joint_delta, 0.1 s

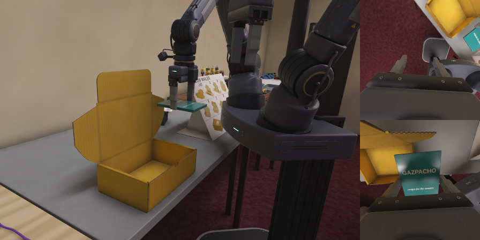R joints -45 39 -6 105 -15 51 89, 363 31 223, -1 -1 -100, -63 -77 1, 99. L joints -1 -13 -4 112 -21 81 0, 293 315 382, 0 0 -100, -1 -100 0, 70. Torso joints 574. Base. Camera 511 822 396, -17 -95 -28, -99 16 5

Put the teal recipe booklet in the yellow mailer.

R507601502411504479501493 L500500500500501500499500 B500500500
